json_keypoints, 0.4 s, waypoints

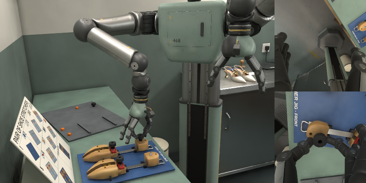R 406 -123 930, 5 -3 -100, 87 -49 6, 24, tips 0 -22 144, 23 78 145, 0 19 146, -23 77 145. L 498 256 1207, 0 0 -100, 0 -100 0, 126, tips 0 76 145, 23 -74 147, 0 -74 147, -23 -74 147. Base. Camera 1325 354 1429, -85 -45 -29, -45 89 -4
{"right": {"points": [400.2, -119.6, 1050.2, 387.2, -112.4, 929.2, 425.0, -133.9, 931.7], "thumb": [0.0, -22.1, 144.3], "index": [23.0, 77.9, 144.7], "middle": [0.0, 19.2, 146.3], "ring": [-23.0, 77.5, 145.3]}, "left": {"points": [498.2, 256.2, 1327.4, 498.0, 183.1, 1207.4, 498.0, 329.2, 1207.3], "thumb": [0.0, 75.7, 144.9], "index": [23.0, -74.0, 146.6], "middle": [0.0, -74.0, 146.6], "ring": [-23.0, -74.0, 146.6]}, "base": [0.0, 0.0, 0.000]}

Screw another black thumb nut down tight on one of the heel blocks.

{"right": {"points": [405.5, -115.9, 1049.0, 404.1, -108.8, 928.4, 408.0, -136.6, 930.0], "thumb": [0.0, -2.5, 136.3], "index": [23.0, 78.6, 144.8], "middle": [0.0, -10.3, 132.3], "ring": [-23.0, 78.4, 144.9]}, "left": {"points": [498.3, 256.2, 1327.3, 498.2, 183.1, 1207.3, 498.2, 329.2, 1207.3]}, "base": [0.1, 0.1, 0.000]}
